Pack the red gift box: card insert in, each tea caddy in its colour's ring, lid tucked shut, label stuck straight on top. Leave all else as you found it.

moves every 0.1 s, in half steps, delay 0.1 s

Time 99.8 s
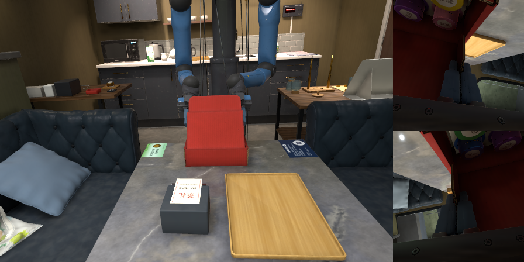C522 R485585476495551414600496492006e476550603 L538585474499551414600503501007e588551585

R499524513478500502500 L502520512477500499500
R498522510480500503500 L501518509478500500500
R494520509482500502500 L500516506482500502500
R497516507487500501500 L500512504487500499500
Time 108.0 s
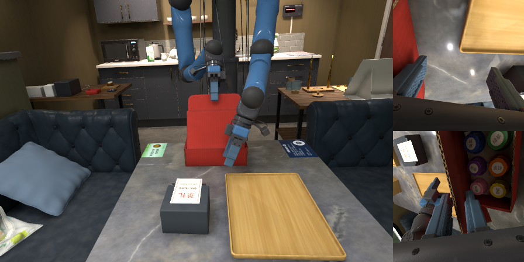C522 R512564481497581441504559580023e483550581 L520605436462591482495479402093e565521517

hold
R500500500
R500500500500500500483
hold
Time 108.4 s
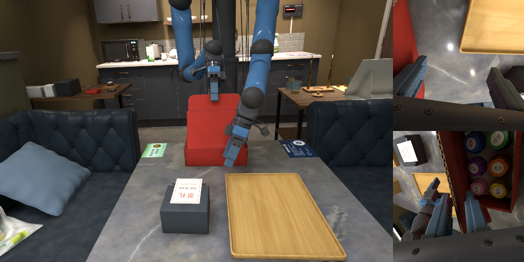C522 R512564480497581441504559581023e483550581 L520605436462591483495479402094e565521517

hold
hold
hold
hold
R499500502498500499497
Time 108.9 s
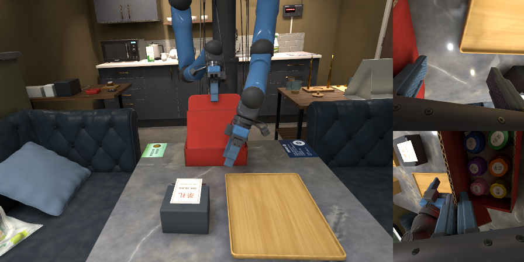C522 R512564480497581441504559581007e483550581 L520605436462591483495479402094e565521517

hold
R500500500500500500500
R500498500
hold
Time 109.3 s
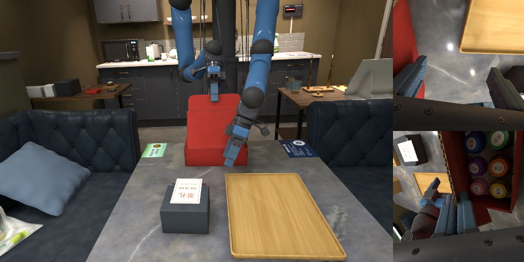C522 R512564480497580440504560580006e483550581 L520605436462591483495479402094e565521517

R500500500496500500500
R501500503487500501500
R500504504478502500500
R500504504470502501500
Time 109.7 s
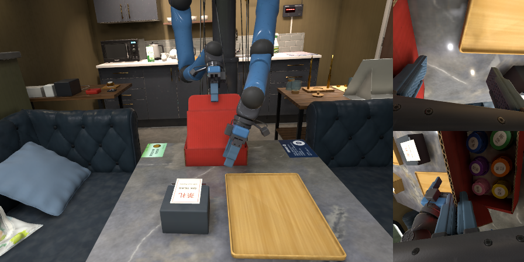C522 R512564481497578437503563577006e482550583 L520605436462591483495479402094e565521517

R500506504467500502500
R499506504465500501500
R499508502463500501500
R499508502463500501500
